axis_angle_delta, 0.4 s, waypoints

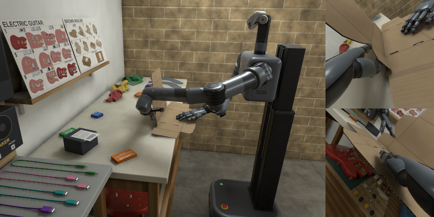R 410 26 797, 36 15 -92, 86 34 39, 26, tips 57 103 74, 33 141 98, 6 150 104, -22 143 99. L 635 200 868, -6 -16 -99, -13 98 -15, 51, tips 36 -80 101, 33 -142 97, 6 -153 101, -22 -145 97. Base. Camera 409 1445 1465, 12 -92 -37, -99 -14 2

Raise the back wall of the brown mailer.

right position: 0.0 -0.1 -0.4; rotation: -0.31 0.95 0.04 1.3; gripper: 2.6; thumb: 0.0 0.0 0.0; index: 0.0 0.1 -0.1; middle: 0.0 -0.1 0.2; ring: 0.0 0.1 -0.1
left position: -3.0 -2.1 2.3; rotation: 0.89 -0.19 -0.40 17.2; gripper: 5.2; thumb: 0.0 0.1 0.2; index: 0.0 -0.1 0.0; middle: 0.0 -0.1 0.0; ring: 0.0 -0.2 -0.4
base: 0.0 0.0 0.0
